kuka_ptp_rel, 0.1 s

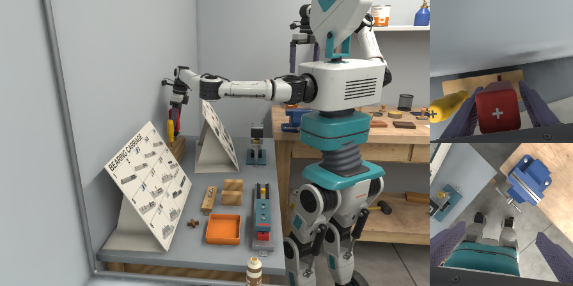R joints 140 20 -92 98 -41 98 -99, 302 -38 387, 0 0 -100, 0 -100 0, 128. L joints 97 69 -93 75 -99 88 -120, 506 559 140, 11 17 -98, 82 -58 0, 64. Torso joints 385. Base. Camera -965 1097 623, 84 -43 -34, -46 -89 -2

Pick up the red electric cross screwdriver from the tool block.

L: GRIP(23.5)
